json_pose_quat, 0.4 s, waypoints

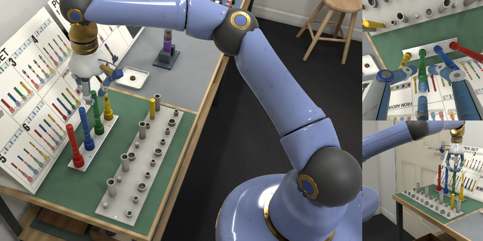R 625 -124 165, 0 0 -100, 69 73 0, 25, tips 0 -21 146, 18 10 147, -18 10 147. Base. Camera 257 420 801, 15 -64 -75, -95 -31 7
{"arm": {"position": [0.625, -0.124, 0.165], "rotation": [0.002, 0.369, 0.929, 0.000], "gripper": 0.025, "thumb": [0.000, -0.021, 0.146], "index": [0.018, 0.010, 0.147], "middle": [-0.018, 0.010, 0.147]}, "base": [0.000, 0.000, 0.000]}

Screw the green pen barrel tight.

{"arm": {"position": [0.625, -0.124, 0.166], "rotation": [0.004, -0.093, 0.996, -0.004], "gripper": 0.021, "thumb": [0.000, -0.019, 0.146], "index": [0.015, 0.008, 0.147], "middle": [-0.015, 0.008, 0.146]}}
